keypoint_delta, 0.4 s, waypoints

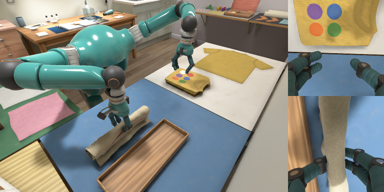R -93 494 415, 1 100 0, -74 1 67, 14, tips 0 -13 144, 12 19 146, -12 17 146. L 205 430 770, 0 100 0, 71 0 -70, 50, tips 0 34 146, 12 -33 146, -12 -33 147. Base. Camera 576, -1 63 78, 100 1 0

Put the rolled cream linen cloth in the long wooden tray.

R570518437491499510511499491t500508497i500493498m500493498 L500500500504501496497500503t500500500i500499500m500499500 B500500500
